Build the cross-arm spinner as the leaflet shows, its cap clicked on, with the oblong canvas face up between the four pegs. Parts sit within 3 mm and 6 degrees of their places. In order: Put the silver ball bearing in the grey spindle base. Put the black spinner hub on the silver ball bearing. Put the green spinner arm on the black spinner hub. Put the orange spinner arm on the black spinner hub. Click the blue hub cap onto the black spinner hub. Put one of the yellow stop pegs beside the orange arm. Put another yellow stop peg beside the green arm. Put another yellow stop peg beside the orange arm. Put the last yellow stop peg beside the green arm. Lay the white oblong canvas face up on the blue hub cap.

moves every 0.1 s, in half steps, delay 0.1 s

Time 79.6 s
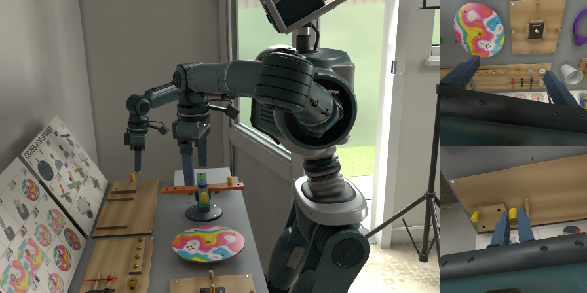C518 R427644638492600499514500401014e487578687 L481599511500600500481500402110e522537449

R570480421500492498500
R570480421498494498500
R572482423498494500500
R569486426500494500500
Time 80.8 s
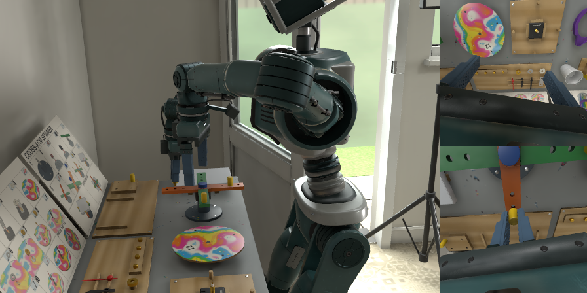C518 R459640604493600499524500403014e480581678 L481599511500600500481500402110e522537449

hold
R498504500
R498508500
R500510500
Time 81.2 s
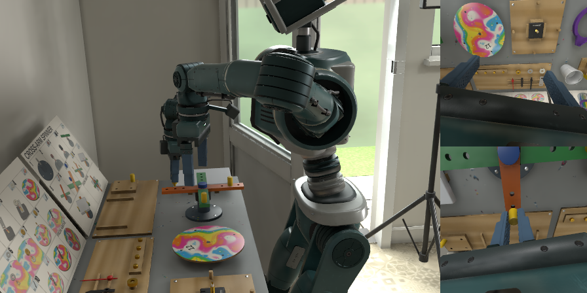C518 R458641604493600499524500403014e480581677 L481599511500600500481500402110e522537449

R500512500
R500512500
R500512502
R500512502
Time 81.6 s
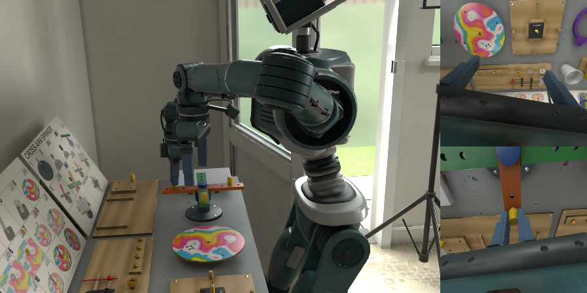C518 R458643604493600498524500403014e480582677 L481599511500600500481500402110e522537449

R500510500
R500506500
hold
R500500500
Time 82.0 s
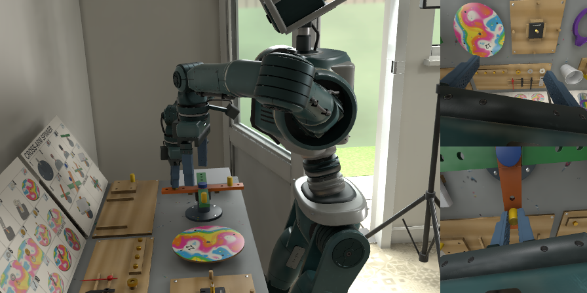C518 R458645604493600499524500403014e480583677 L481599511500600500481500402110e522537449

hold
R500500500500500500513
hold
hold
hold
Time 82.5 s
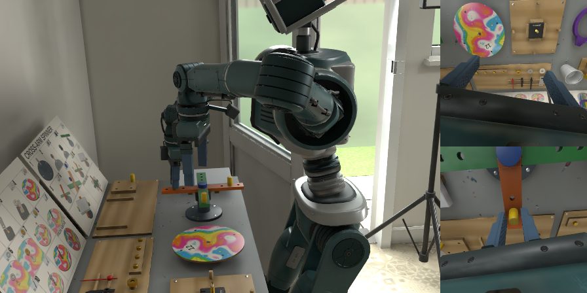C518 R458645604493600499524500403027e480583677 L481599511500600500481500402110e522537449

hold
hold
R500474500
R497452504
R487450518
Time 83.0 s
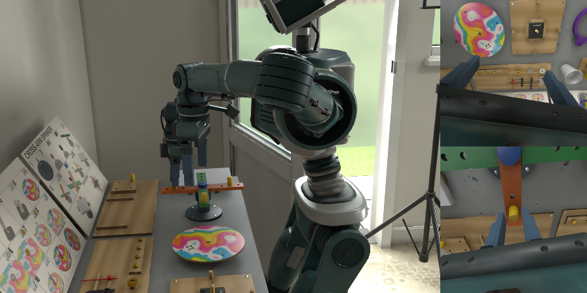C518 R458641604493600498524500403027e480583677 L481599511500600500481500402110e522537449

R476462536500500498505
R457480562
R444500580500500498500
R438516589501498496500
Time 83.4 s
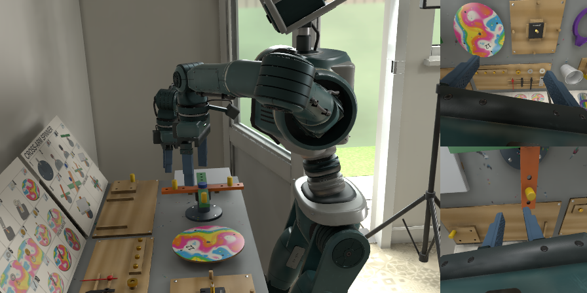C518 R451635614494600499524500403032e483578682 L481599511500600500481500402110e522537449

R438524589e528494527
R439526587500500498500e521494520
R439528585e514498513
R439528587502500498500
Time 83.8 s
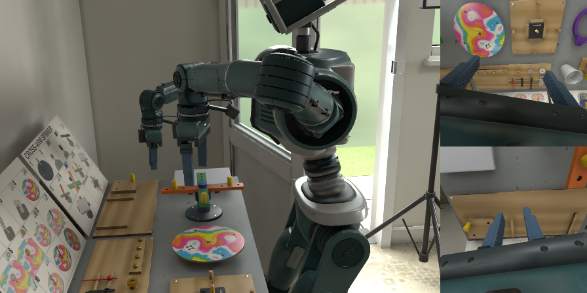C518 R437640633497600498524499403032e489577689 L481599511500600500481500402110e522537449

R438528589502500498500
R439528585500500498500
R442528581
R447524574502500498500
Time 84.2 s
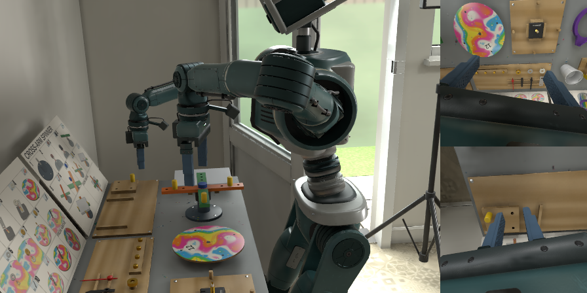C518 R424647652499600499524499403032e490578689 L481599511500600500481500402110e522537449

R455522559
R467522541
R479522527
R490514512
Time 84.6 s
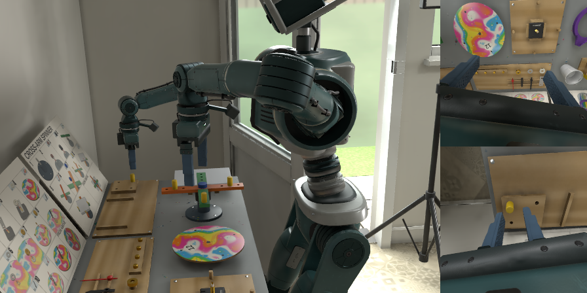C518 R416652664500600499525499403032e487580685 L481599511500600500481500402110e522537449

hold
hold
R500500500
R500504500
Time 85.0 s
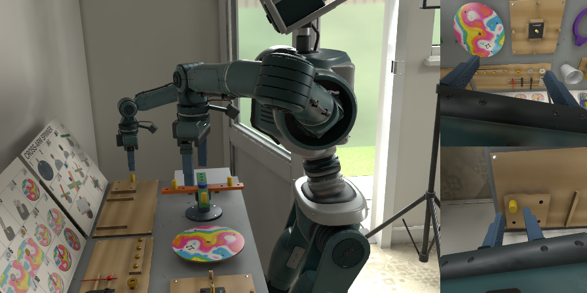C518 R415653665500600500525500403032e486581684 L481599511500600500481500402110e522537449

R498518500
R498532500
R500538500500500498500
R500538500
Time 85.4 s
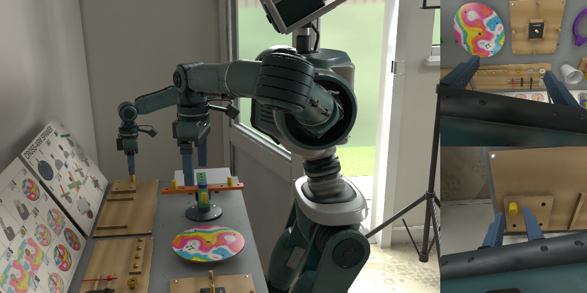C518 R415658665500600500524500403032e485583683 L481599511500600500481500402110e522537449

R498530500
R500520500
R500508500
hold
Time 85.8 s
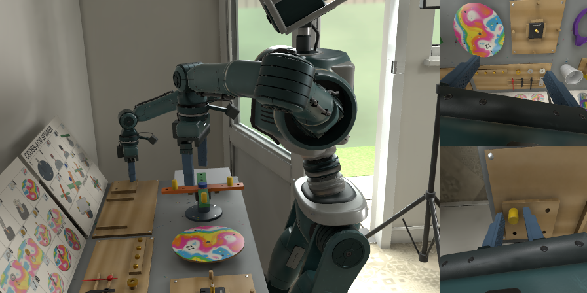C518 R415663665500600500525500403032e484586681 L481599511500600500481500402110e522537449

R500500500
R500500500500500500468
hold
hold
hold
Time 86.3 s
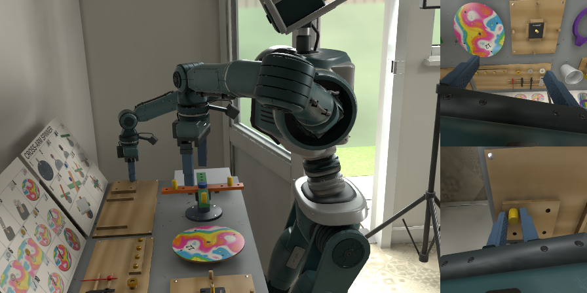C518 R415663665500600500525500403018e484586681 L481599511500600500481500402110e522537449

hold
hold
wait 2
R500476500e501482506
R502452498
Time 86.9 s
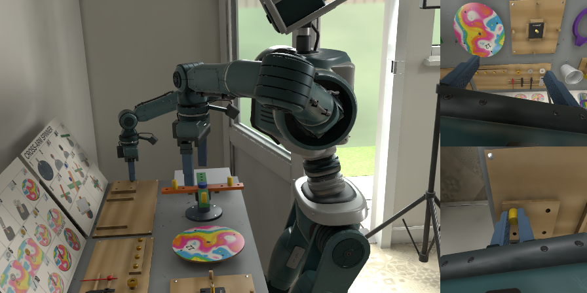C518 R415663665500600500525500403014e484586681 L481599511500600500481500402110e522537449

R513444492
R531448485
R557458473
R580470459
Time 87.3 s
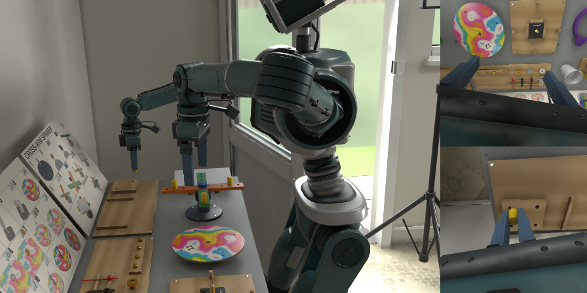C518 R419651662500600500525500403014e487581686 L481599511500600500481500402110e522537449

R591476453
R593476451
R595476451
R595478451e536482524
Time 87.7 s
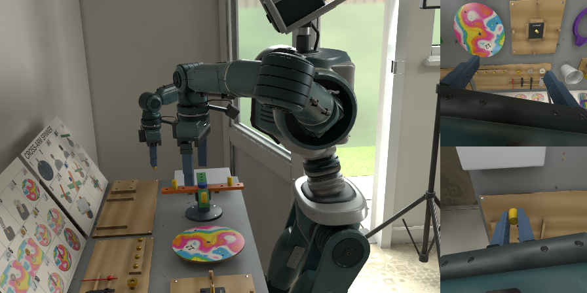C518 R439645652499600500525500403014e498577695 L481599511500600500481500402110e522537449

R593478451
R592476451
R593478451
R591480454
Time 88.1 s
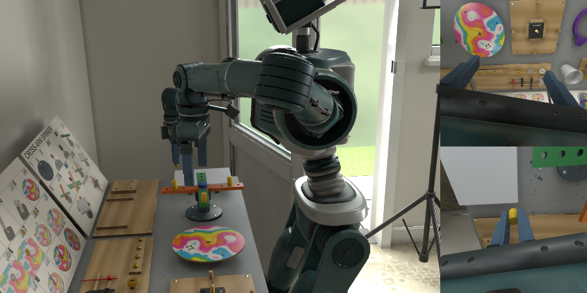C518 R459640642499600500525500403014e505574700 L481599511500600500481500402110e522537449

R580490459
R565500464
R545512475
R527520486
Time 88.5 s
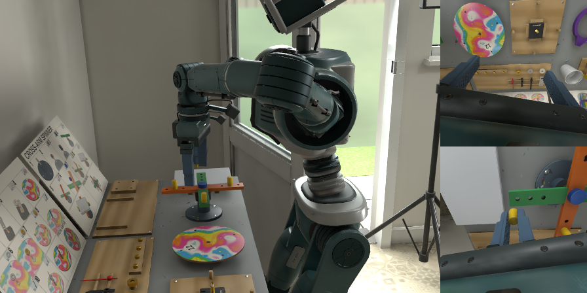C518 R476639633500600500525500403014e508575701 L481599511500600500481500402110e522537449

R513516494
hold
hold
hold
R498504500
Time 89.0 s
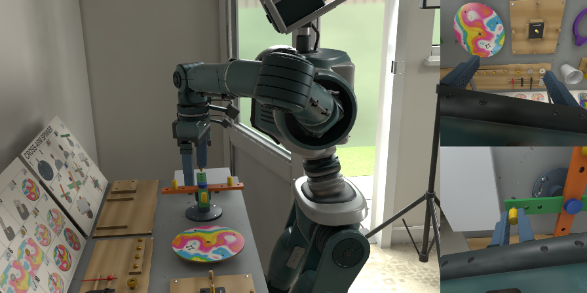C518 R477641633500600500525500403014e508576701 L481599511500600500481500402110e522537449

R498508500
R498510500
R498510500
R500510500
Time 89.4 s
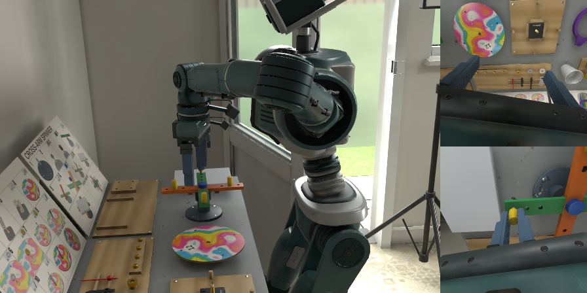C518 R477642633500600500525500403014e508576701 L481599511500600500481500402110e522537449

R500510500
R500510500
R500510500
hold
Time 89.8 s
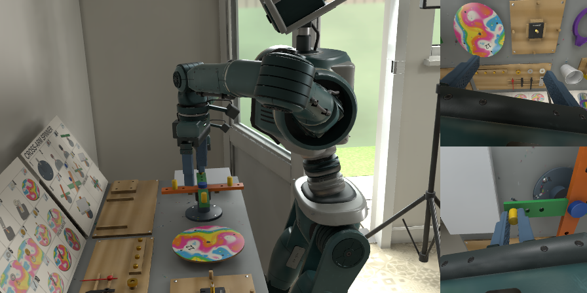C518 R477644633500600500525500403014e507577700 L481599511500600500481500402110e522537449

R500502500
hold
hold
R500500500500500500513
hold
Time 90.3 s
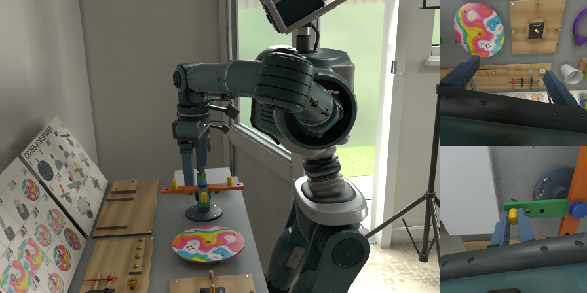C518 R477645633500600500525500403015e507577700 L481599511500600500481500402110e522537449

hold
hold
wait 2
R500484500
R500468500
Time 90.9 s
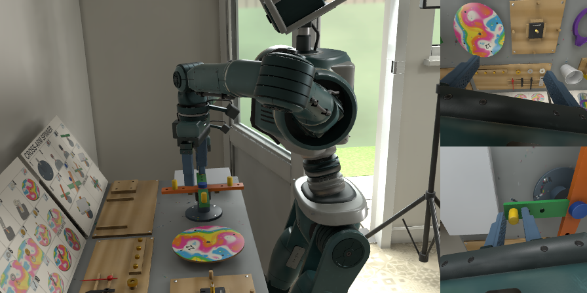C518 R477645633500600500525500403027e507577700 L481599511500600500481500402110e522537449

R500460500
R500460500
R500466500
R500476500
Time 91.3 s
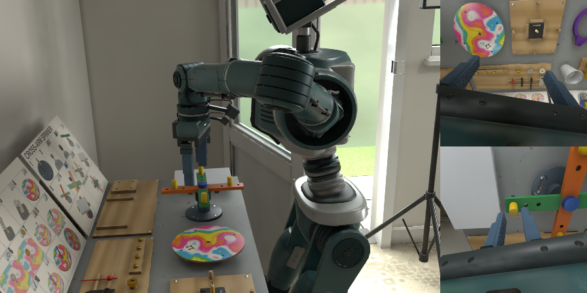C518 R477637633500600500525500403027e508575701 L481599511500600500481500402110e522537449

R502488502
hold
R500500500
hold
